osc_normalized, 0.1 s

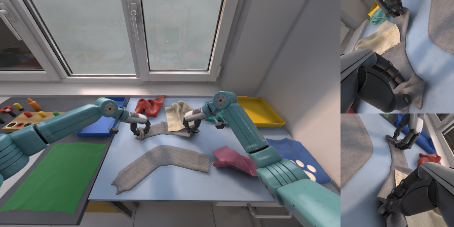R 604 -98 750, 0 0 -100, 34 94 0, 0, tips 17 39 125, 23 52 126, 5 52 125. L 611 143 726, 0 0 -100, -47 88 0, 22, tips 16 -26 124, 21 -63 125, 4 -63 125. Base. Head 0 43. Camera 217 0 1219, 73 0 -68, 0 -100 0

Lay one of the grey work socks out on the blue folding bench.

[0.000, 0.000, 0.000, 0.000, 0.000, 0.000, 1.00, 0.000, 0.000, 0.000, 0.000, 0.000, 0.000, 0.000, 0.000, 0.000, 0.003, -0.005, 0.000, 0.000, 0.000, 0.000, 0.70, 0.000, 0.000, 0.000, 0.000, 0.007, 0.000, 0.000, 0.008, 0.000, 0.000, 0.000, 0.000, 0.000, 0.000]
